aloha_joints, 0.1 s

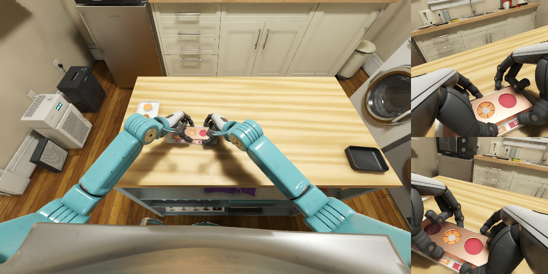R joints 23 12 -41 98 13 -55 57, 480 17 17, 1 55 -84, 100 -1 1, 43, tips 17 7 118, 15 86 119, 6 44 74. L joints 18 20 -30 105 24 -59 44, 479 70 23, 0 -50 -87, -100 1 0, 32, tips 15 -14 124, 18 -77 125, 6 -44 70. Torso joints 354. Camera 122 2 555, 53 2 -85, 3 -100 0
[0.317, 0.343, -0.530, 1.827, 0.418, -1.025, 0.772, 0.33, 0.015, -0.014, 0.124, 0.018, -0.077, 0.125, 0.006, -0.044, 0.070, 0.400, 0.204, -0.720, 1.707, 0.232, -0.965, 0.991, 0.45, 0.017, 0.007, 0.118, 0.015, 0.086, 0.119, 0.006, 0.044, 0.074, 0.354]

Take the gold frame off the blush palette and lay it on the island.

[0.320, 0.343, -0.530, 1.827, 0.422, -1.027, 0.771, 0.17, 0.018, -0.049, 0.115, 0.020, -0.043, 0.114, 0.006, -0.044, 0.067, 0.392, 0.199, -0.725, 1.676, 0.224, -0.936, 0.986, 0.44, 0.015, 0.007, 0.119, 0.015, 0.086, 0.119, 0.006, 0.044, 0.075, 0.353]
